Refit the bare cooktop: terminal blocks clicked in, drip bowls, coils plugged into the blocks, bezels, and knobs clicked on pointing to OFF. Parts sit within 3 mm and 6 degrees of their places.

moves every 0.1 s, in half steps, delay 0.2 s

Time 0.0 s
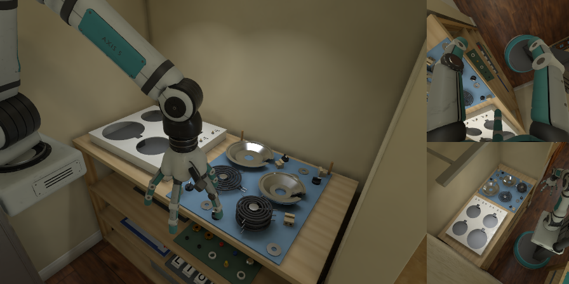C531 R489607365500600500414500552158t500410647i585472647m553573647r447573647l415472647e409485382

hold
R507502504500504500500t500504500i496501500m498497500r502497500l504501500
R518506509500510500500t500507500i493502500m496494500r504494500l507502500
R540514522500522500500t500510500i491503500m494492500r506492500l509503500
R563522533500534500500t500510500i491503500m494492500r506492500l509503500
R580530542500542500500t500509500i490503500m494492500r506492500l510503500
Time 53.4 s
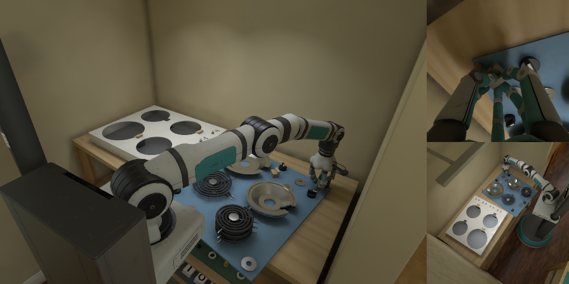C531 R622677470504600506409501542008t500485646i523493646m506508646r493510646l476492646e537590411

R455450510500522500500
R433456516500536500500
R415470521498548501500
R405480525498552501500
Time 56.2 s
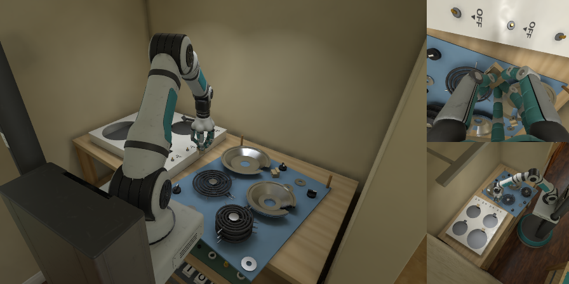C531 R492655506501600498599500515008t500485646i523492646m506507646r494509646l476491646e477536423

R408490521502554501500
R408490523502552501500m491484488r510481487
R410490522502552501500
R424490518502546501500
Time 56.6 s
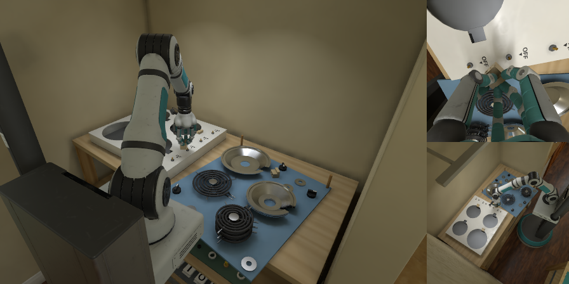C531 R472653512500600499597499475008t500485646i523492646m506507646r494509646l476491646e468537425

R440490514502536501500
R458492509501524502500
R474496505499516502500
R487498501500508500500
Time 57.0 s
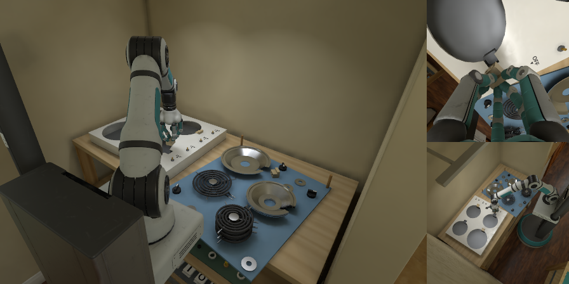C531 R456652516501600500584500446008t500485646i523492646m506507646r494509646l476491646e461539427

hold
R501496496
hold
hold
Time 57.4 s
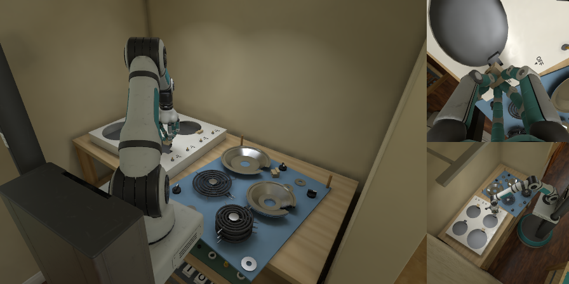C531 R453652517500600500582500442008t500485646i523492646m506507646r494509646l476491646e459539427

hold
R503498497
R505498497
Rr509481487l520506489
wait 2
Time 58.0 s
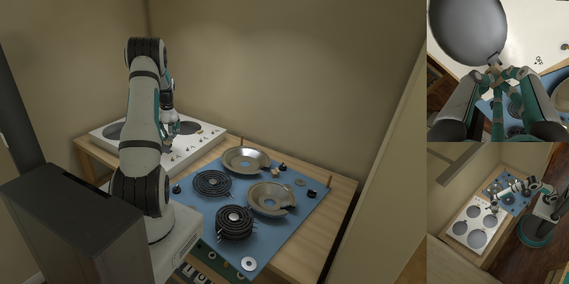C531 R454652517500600500582500442008t500485646i523492646m506507646r494509646l476491646e459539427

hold
Rm492485489
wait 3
R501506496499504502500
R501518496499510504500
R501528498498514506500
R501534498498514508500
R499534496498514508500
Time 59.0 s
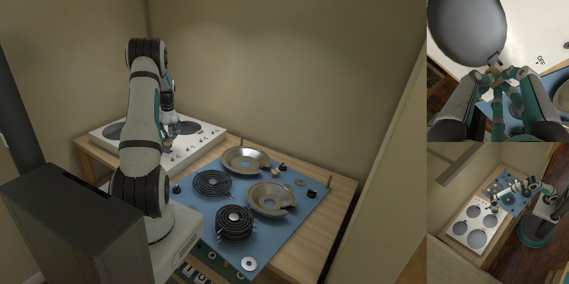C531 R454654517499600499579501439008t500485646i523492646m506507646r494509646l476491646e460540428

R501530496498512506500
R501526496
R501520496500504500500
R501514498500502500500
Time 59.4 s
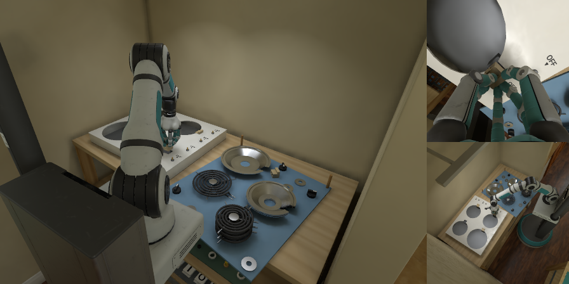C531 R454661517494600498573503431008t500485646i523492646m506507646r494509646l476491646e461544432

R501508498t501515491i479503489r508480486
R501508496
hold
hold
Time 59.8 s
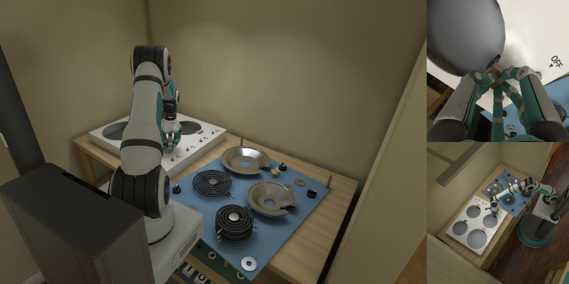C531 R454664517493600498572503430008t500485646i523492646m506508646r493509646l476492646e461546433

hold
hold
R501506498t501515492i480503490m493485490l521506488
R501504498
R501502496
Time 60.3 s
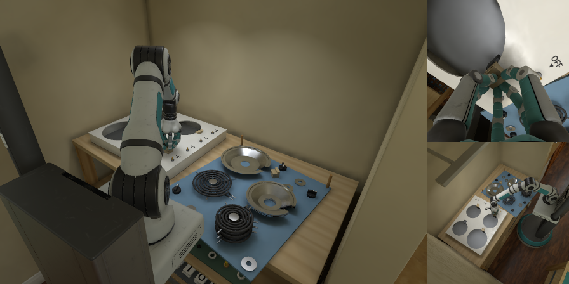C531 R454664517493600498572504430008t500485646i523492646m506507646r493509646l476492646e461546433

R502504494
hold
hold
hold
R501500496
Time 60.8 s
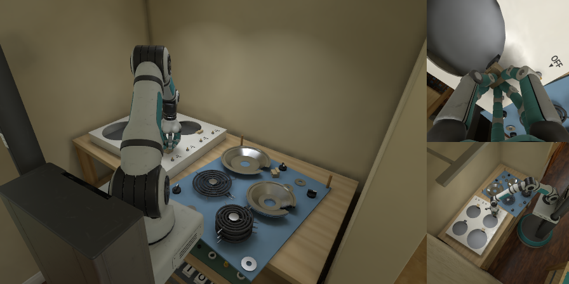C531 R454664517493600498572504430008t500485646i523492646m506507646r493509646l476491646e461545433

R504500495
hold
R500498494
R498498491
R500500494t501515491i479503489m493486490
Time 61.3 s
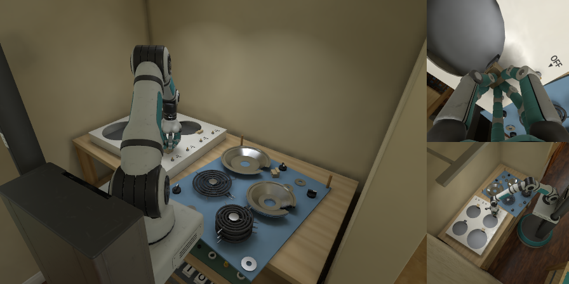C531 R454664517493600498572504430008t500485646i523492646m506507646r494509646l476491646e461545432

R501500496
R501502496
R501504496
R501506498
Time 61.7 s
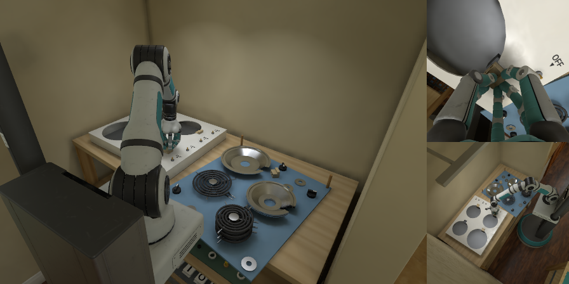C531 R454665516493600498572503430008t500484646i523491646m507507646r494509646l476491646e461545432

R501504498
R501504496498500499500t501515491m494487491
R499504496496502501500
R499504496494502500500
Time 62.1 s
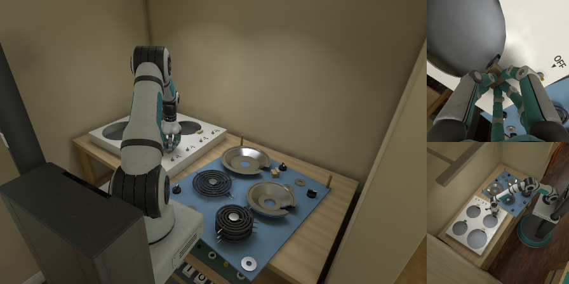C531 R454666516493600498572503430008t500484646i523491646m507507646r494509646l476491646e461546433

R501504496
R499504496496500499500
R499504496
R499502496498500499500
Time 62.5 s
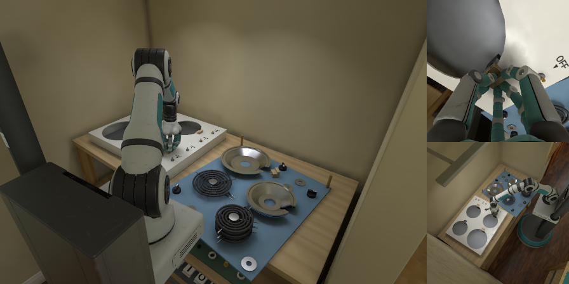C531 R454667516493600495571501430008t500484646i523491646m507507646r494509646l477491646e461548434

R499502496498500499500t501516491r507480486l521505488
R501502496t501516491
R501502496498502499500t501516491r507480487
R501502496t501516491
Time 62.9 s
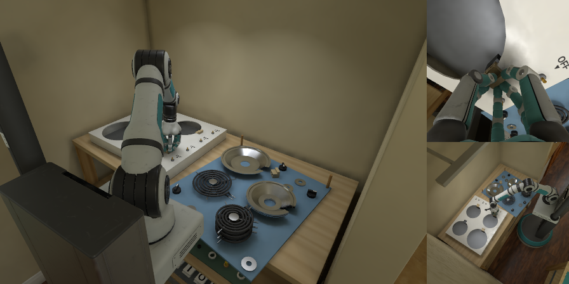C531 R453668516494600493571499429008t500484646i523491646m507507646r494509646l477491646e461549435

R499502496499500498500t501516491
R501502496t501516491m494488492
R501504496498500499500t501516491r506480487
R501502496498500501500t501516491
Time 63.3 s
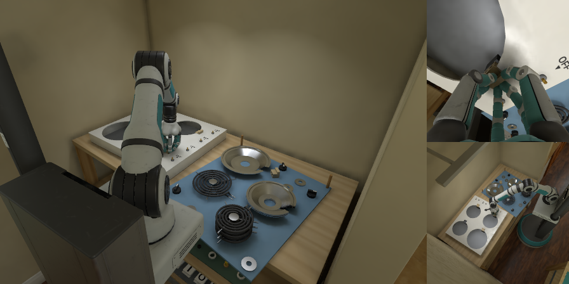C531 R453669517495600493570498429008t500484646i523491646m507507646r494509646l477491646e460550436

R499502496t501516491
R499504496498500499500t501516491
Rt501516491
R499506496t501516491
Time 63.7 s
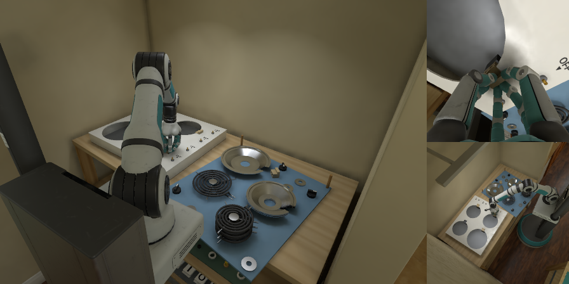C531 R453669517495600492570498429008t500484646i523491646m507507646r493509646l477491646e460550436

R499506496498500501500t501516491
Rt501515491
R502504494499500502500t501515491
Rt501515492
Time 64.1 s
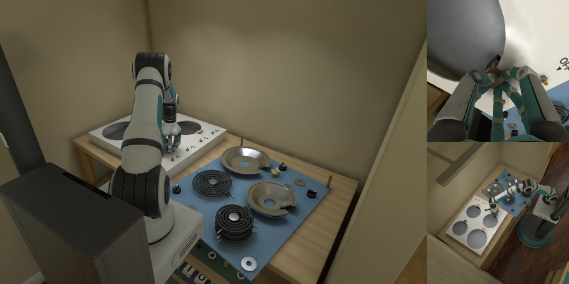C531 R453669517495599491570498429008t500484646i523491646m507507646r493509646l477491646e460551437

R501498498500500500500t501515492
Rt502515492
Rt502516491
Rt502516491
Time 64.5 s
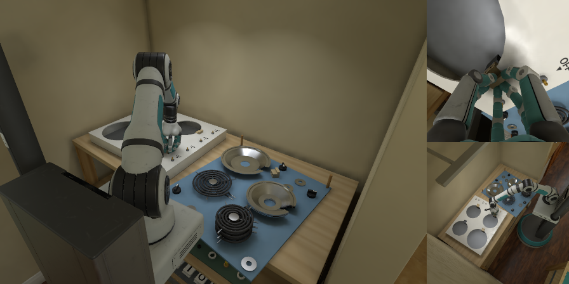C531 R453669517494599492570499429008t500484646i523491646m507507646r493509646l477491646e461551436

Rt502516491
Rt502516491
R499504496502500501500t502516491l520506488
R499510496504498499500t502516491
R501516496506498500500t502515491
R501522496506498500500t502515492
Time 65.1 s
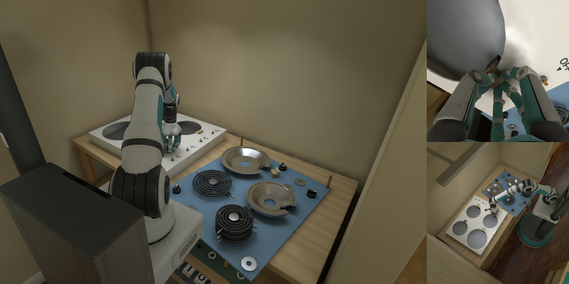C531 R453669517494600493571499429008t500484646i523491646m507507646r493509646l477491646e461550436

R501524498504498501500i481507489m487484486r513483486l518507490
R501526498502498501500
hold
R501524498
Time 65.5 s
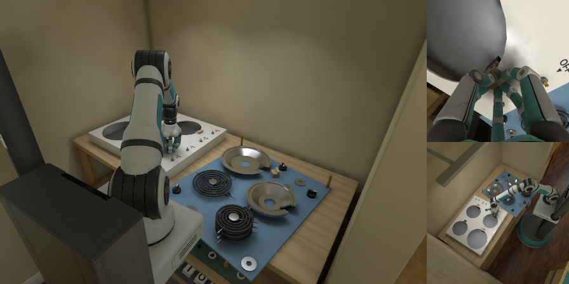C531 R453670517493600498572503431008t500486645i523493645m506508646r494510646l476492645e461549435

R501516498
R501508498
R501504498
R501500498
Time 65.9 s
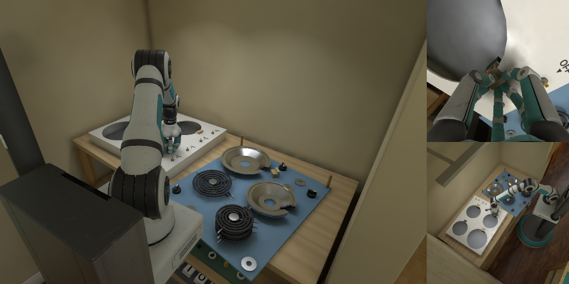C531 R453670517493600498572503431008t500486645i523494645m506509646r494510646l476492645e461549435

R501498498
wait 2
R501498498t500507497i490503496m494491494r506490494l510503496
Rt500501500i499500500m499500500r500499500l501500500
R501496498t500499500i501500500m500501500r500501500l499500500
R501496498r500500499
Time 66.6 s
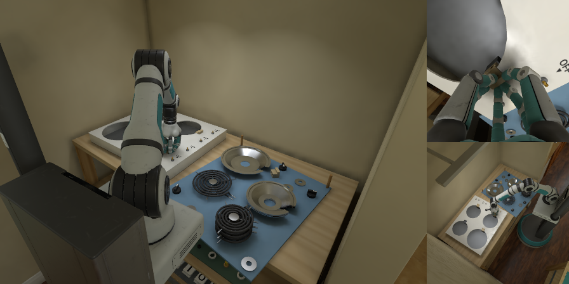C531 R453670517494600497572502431008t500485646i523494646m506508646r494510646l476492645e461548435

R501496498t500499499i500500499m500500499r500500499l500500499
R501494498i500500499m500500499r499500499l499500499
Rt500495499i504498499m503503499r497503499l496499499
Rt500490500i509496500m507509500r493509500l491497500
Rt500490501i509496501m510513500r491512500l491497501
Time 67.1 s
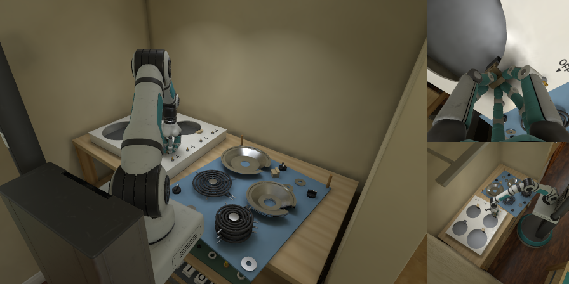C531 R453669517494600497572502431013t500483646i525493646m507510647r492512647l474491646e461548435

Rt500493501i506498502r493509501
R501496496i502499501m505506500r496504500l498499501
R501480496t500497500i502499500m503504500r497503500l498499500
R507464496i500499500l500500501
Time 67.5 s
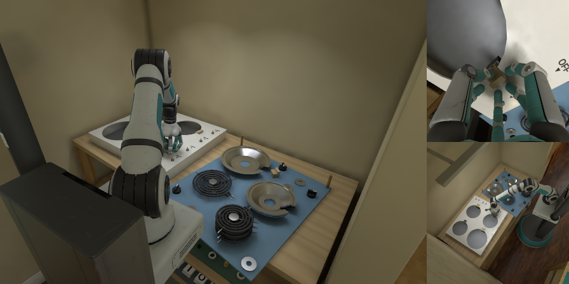C531 R453669517494600497572503431037t500473646i533489646m515521646r485522646l466489646e461548435

R532458490500494500500t500498500i499500500
R563460485501488498500i498501500l502501500
R593474479502482499500i498501500
R614488474502478499500i497501500l503501500
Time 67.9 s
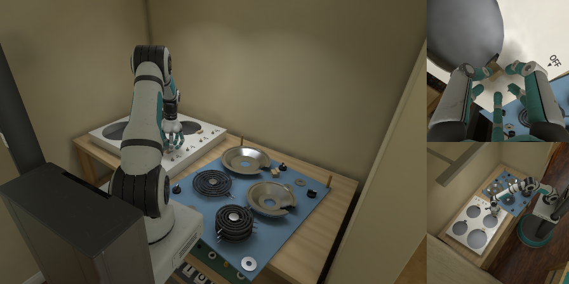C531 R456663516494600497573503432044t500470647i534489647m518525646r482525646l464488647e462545432

R625498471502476499500i497501500l503501500
R625502471502474499500i497501500l503501500
R625506471501474498500l503501500
R625504471501476498500l503501500
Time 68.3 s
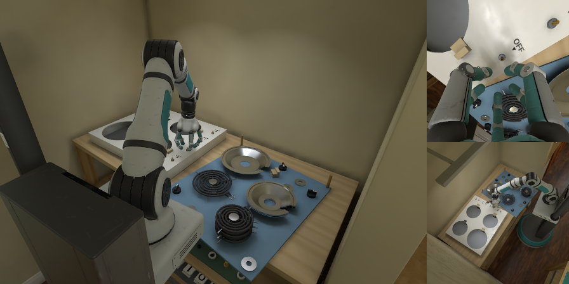C531 R480660511495600498583503444045t500470647i531490647m518525646r482525646l467489647e472541428

R625504471502476499500
R625504471502474499500
R625506471501474496500
R625506471501476496500
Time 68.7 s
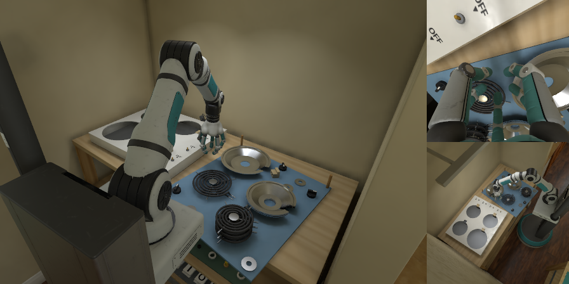C531 R507661506496600498592503461045t500470647i529490647m518525646r482525646l470490647e484541426

R622504473502476499500
R623504471501476498500
R625504471501476496500
R625506471501474496500
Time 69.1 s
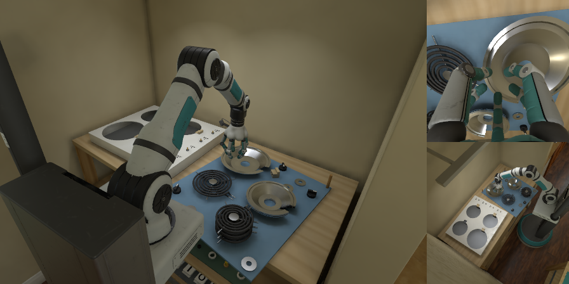C531 R534663500497600499598503479045t500470647i529490647m518525646r482525646l471491647e496545424

R624506473502476499500
R618504474502476499500
R603504476501480496500
R583502480501484496500
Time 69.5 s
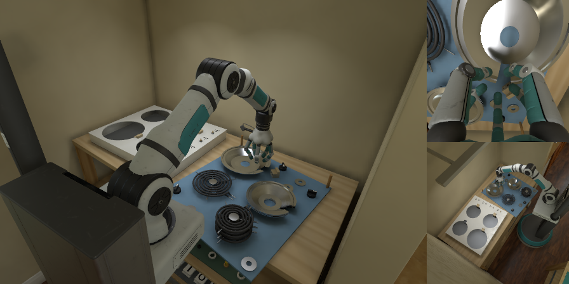C531 R562664494499600499600501498045t500470647i529490647m518525646r482525646l471491647e509553423

R558500488501488498500
R536500492501492498500
R514500494
hold
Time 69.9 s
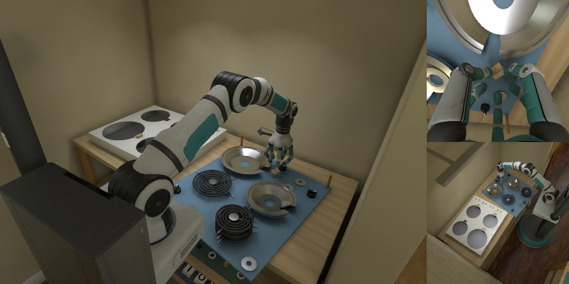C531 R581665490500600500599500511045t500470647i529490647m518525646r482525646l471491647e518561421

hold
hold
hold
hold
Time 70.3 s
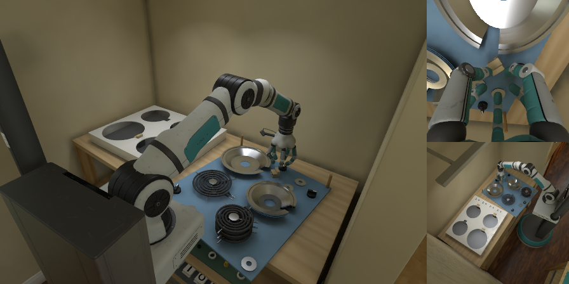C531 R583665490500600500599500513045t500470647i529490647m518525646r482525646l471491647e518562421

R498498499
hold
hold
R499498498
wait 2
R499516498
R499532498499502502500
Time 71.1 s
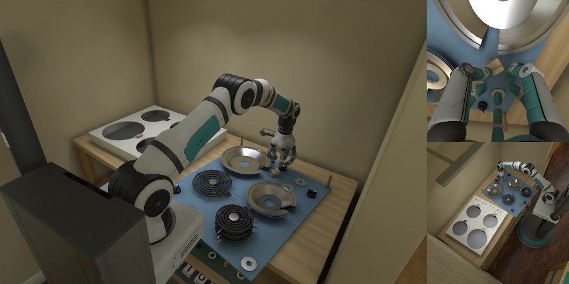C531 R582665490501600500599499512045t500470647i529490647m518525646r482525646l471491647e518562421

R501542498499504502500
R501540498
R501530498
R499518498
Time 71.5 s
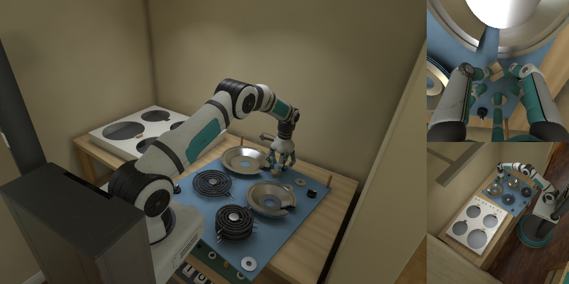C531 R582673490499600499599501511045t500470647i529490647m518525646r482525646l471491647e519566422

R499508498
hold
hold
Rt500502500i499500500m500499500r501499500l501500500
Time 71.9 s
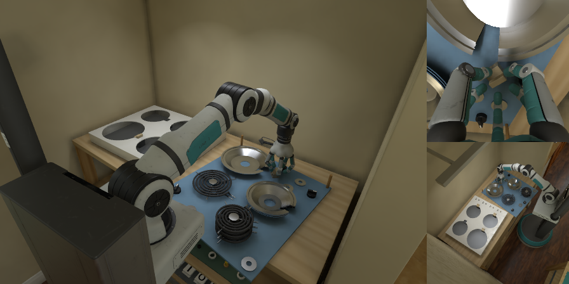C531 R582677490500600500599500511045t500470647i529490647m518525646r482525646l471491647e520569423

R501500498t500505500i495501500m498497500r503496500l505501500
hold
R499500498t500505500i495502500m497497500r503496500l505502500
R499500498t500505500i495502500m497497500r503496500l505502500
R499502498t500505500i500501500m497497500r503496500l500501500
Rt500505500m498496500r503496500
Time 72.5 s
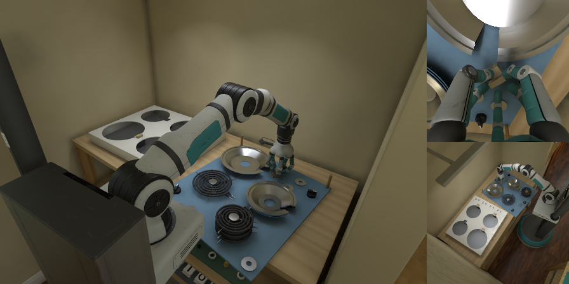C531 R583677490500600500599500511035t500475647i525492647m516522646r485521646l475492647e520569423

Rt500505500i500500499m498496500r503496500l500500499
R501502498t500505500m498496500r503496500
Rt500505500m497496500r503496500
Rt500505500r503496500
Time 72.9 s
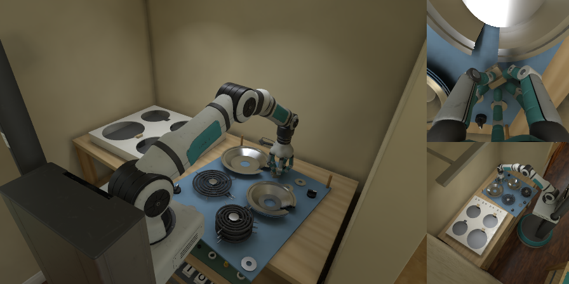C531 R582678490500600500599500511024t500481647i526492647m513518646r488516647l475493647e520569423

Rt500506500m497496500r503496500
Rt500506500m497496500r503495500
Rt500501499m497496500r503495500
Rm497496500r500499499
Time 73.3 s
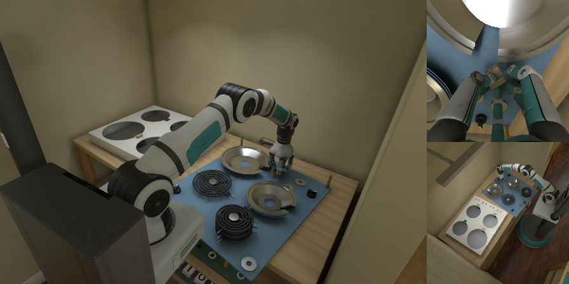C531 R582677490499600500599501511015t500486648i525492647m510514647r491513647l475493647e520569423

Rt500509496i493502497m496494496r505493495l507502497
R499504498t500515493i485504493m492489491r509487490l515504493
Rt500520490i479506489m489484487r513482486l521506489
Rt500517490m489483487r512481486
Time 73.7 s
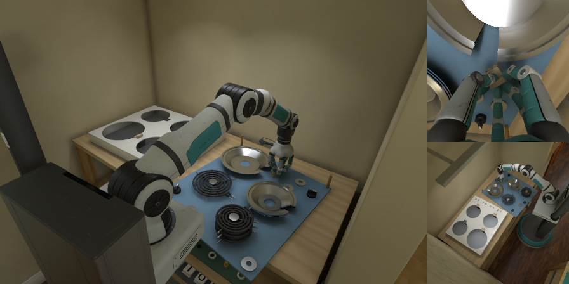C531 R583677490499600500599501511011t500486647i524493646m508511647r492511647l476493646e520569423

R501500496
R501488496i481504490m490483487l519503490
R499468498
R496438499
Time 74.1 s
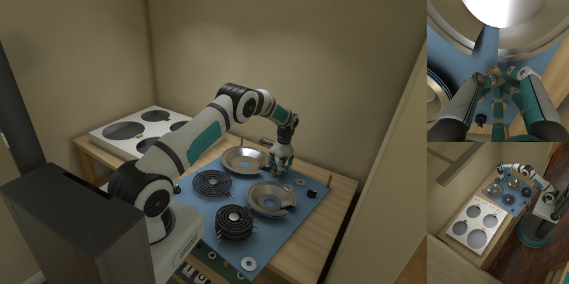C531 R583677490499600500599501511009t500488647i523494646m507511646r494511647l477494646e520569423

R495416503501504498500
R480424517500512500500m491484488r510481486
R463446535500520500500
R446466557500530500500
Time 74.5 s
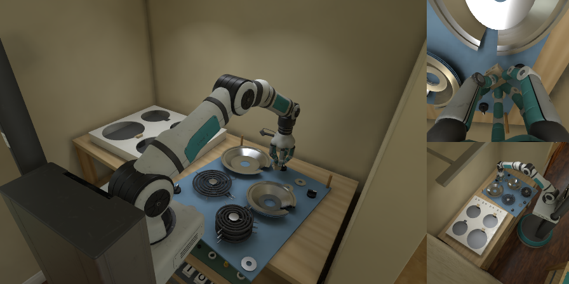C531 R582664491500600500600500508009t500488647i523494646m507511646r494511646l477494646e518563421

R433474572500538500500
R426480576500542500500r509481487
R425482578500542500500
R426482576500542500500
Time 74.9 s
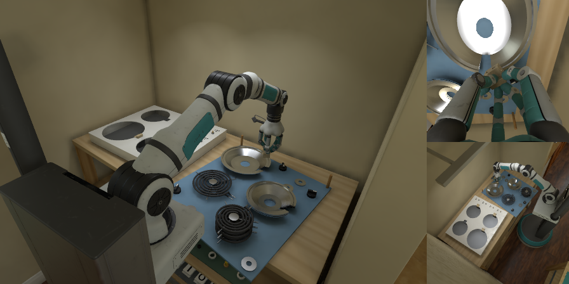C531 R569657504500600500599500484009t500488647i523493646m507511646r494511646l477494646e512561426

R429482573502542501500
R438484563502536501500
R450486550500528500500t500517490i481504490m492484489r508481487l520503490
R465490534500520500500
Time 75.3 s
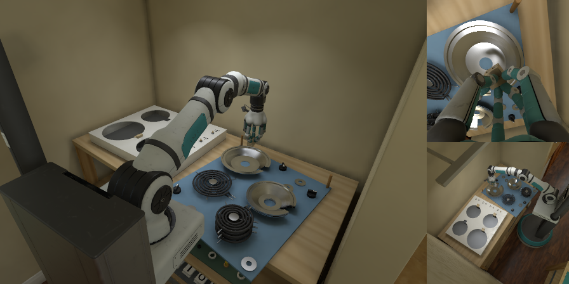C531 R554653522500600500589500454009t500488647i523494646m507511645r494511646l477494646e505567434

R480492519502514501500
R490494505
R498496499
hold
